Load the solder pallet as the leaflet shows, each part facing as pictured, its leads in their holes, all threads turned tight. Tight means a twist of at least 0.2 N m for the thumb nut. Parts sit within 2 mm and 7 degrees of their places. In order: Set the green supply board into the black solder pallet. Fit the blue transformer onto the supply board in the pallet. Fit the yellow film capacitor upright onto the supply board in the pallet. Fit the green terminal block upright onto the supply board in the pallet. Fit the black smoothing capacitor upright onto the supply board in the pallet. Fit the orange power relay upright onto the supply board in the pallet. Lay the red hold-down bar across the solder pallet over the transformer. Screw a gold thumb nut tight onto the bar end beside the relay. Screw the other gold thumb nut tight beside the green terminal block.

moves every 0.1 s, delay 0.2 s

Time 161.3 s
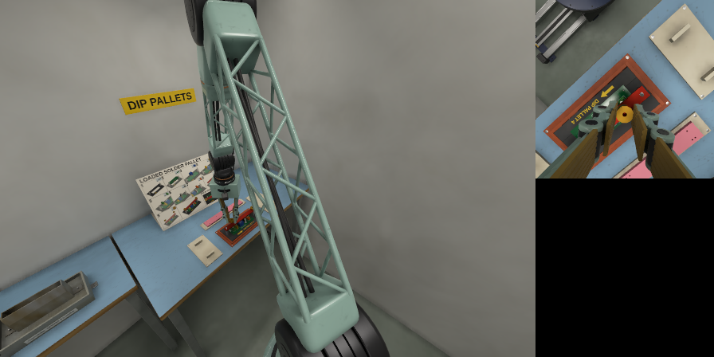C535 R451676415501600501400501496024e474485370

R494500493499492501500
hold
hold
R500500500
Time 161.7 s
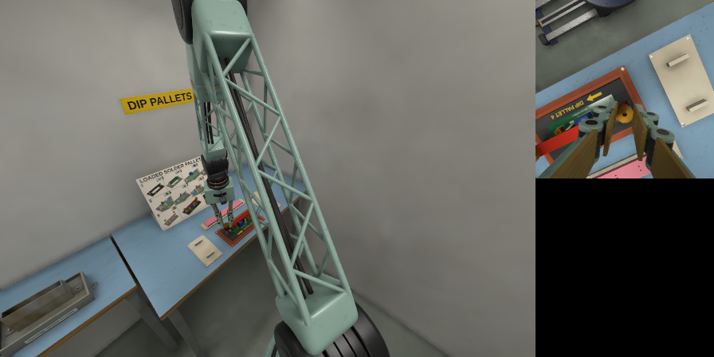C535 R446677409500600500403500475024e470484366

hold
R499501500500501500500
R498503501
R499503501500501500500
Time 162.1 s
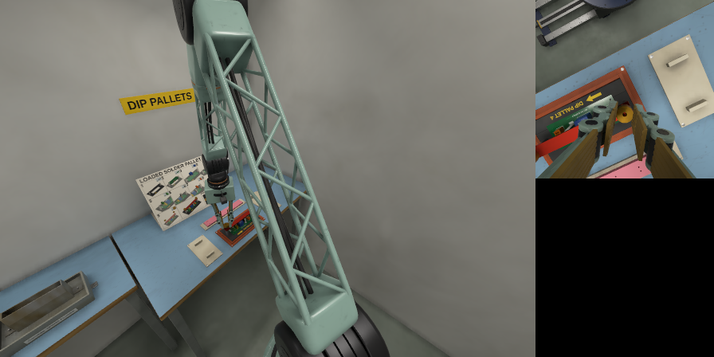C535 R446677409500600500403500476024e470485367

R500502500
R500501500
R500503500
R500504500
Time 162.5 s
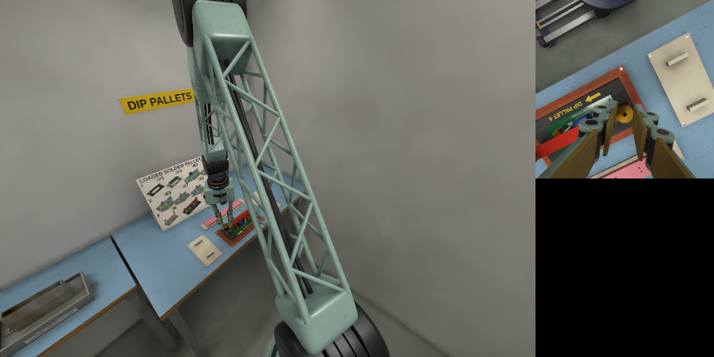C535 R446678409500600500403500477024e469485368

R500504500
R500503500
hold
hold
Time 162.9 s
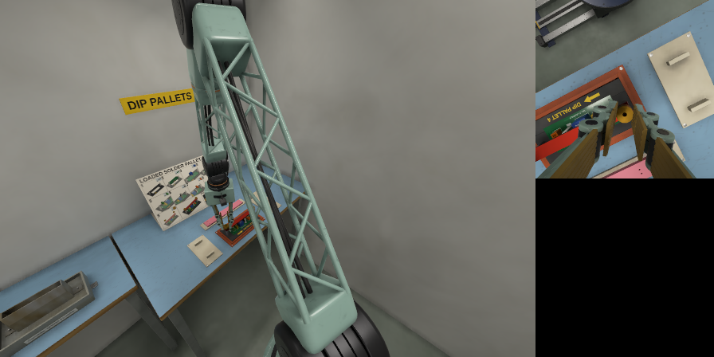C535 R446679409500600500403500477024e469486368

R500500500500517501500
R500500500501534500500
R500500500500540500500
R500500500500539500500
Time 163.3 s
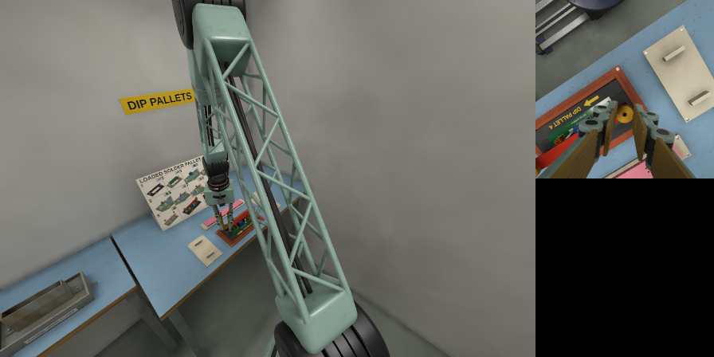C535 R446680409500600500400500494024e469486369

R500500500500540501500
R500500500500540500500
R500500500500540500500
R500500500500540500500
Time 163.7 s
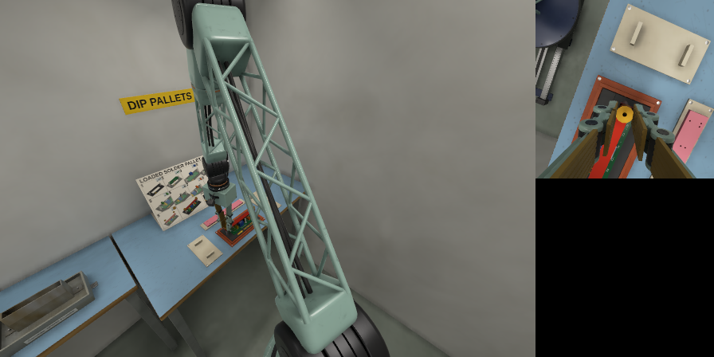C535 R446680409500600500414500551024e469486368

R500500500500540500500
R500500500500540500500
R500500500500540500500
R500500500500540500500
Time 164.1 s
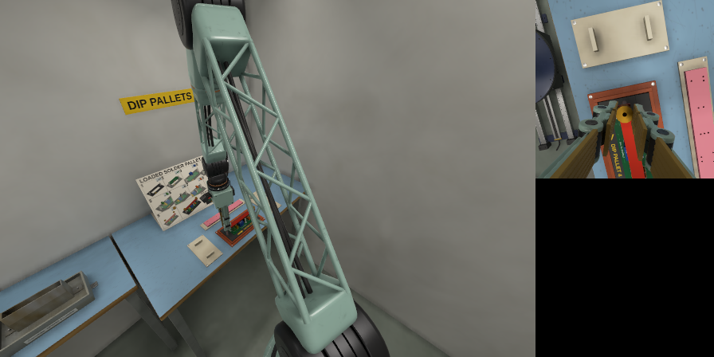C535 R446680409500600500458500591024e468486368

R499500499500540500500
R499500499500540500500
R500500500500540500500
R500500500500540500500
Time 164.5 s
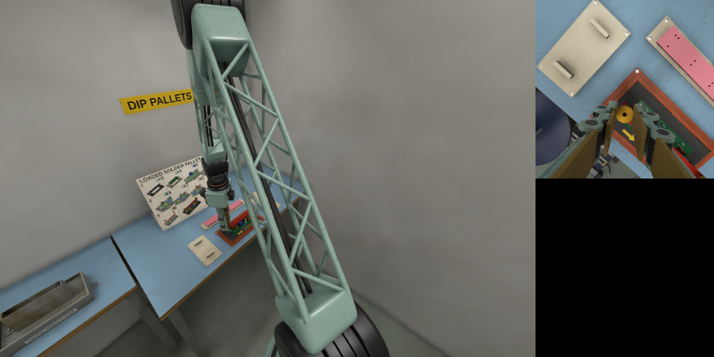C535 R445680409500600500517500598024e468487368

R500500500500540500500
R500500500500540500500
R500501500500541500500
R500501500500541500500
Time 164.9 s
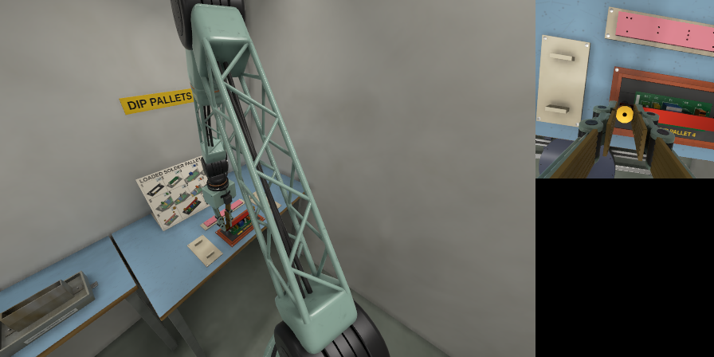C535 R446680409500600500570500572024e468487368

R500501500500541500500
R500501500500542500500
R500501500500542500500
R500500500500542500500
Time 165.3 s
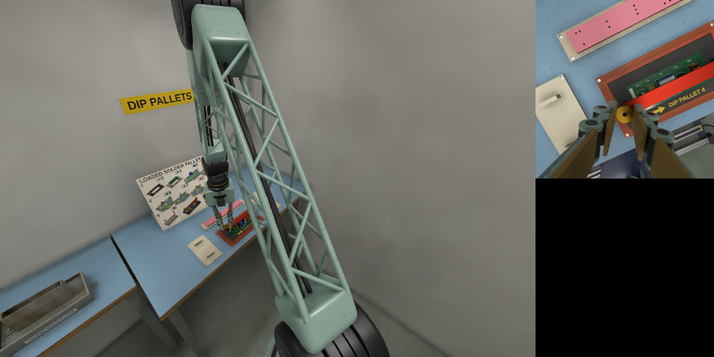C535 R446680409500600500598500518024e468487369

R499501500500542500500
R499501500500542500500
R499501500500542500500
R500501500500542500500
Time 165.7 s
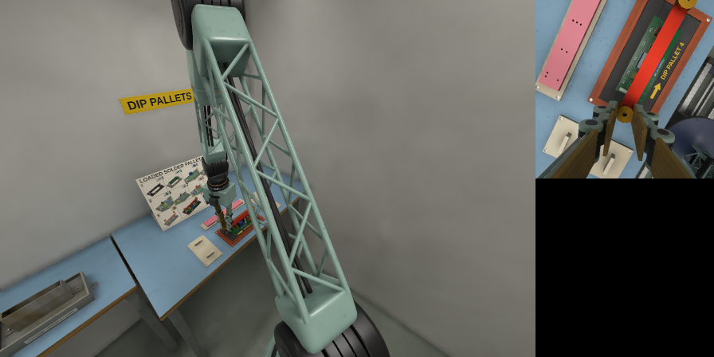C535 R446680409500600500590500456024e468487369

R500501500500542500500
R499501500500542500500
R499501500500542500500
R499501500500542500500
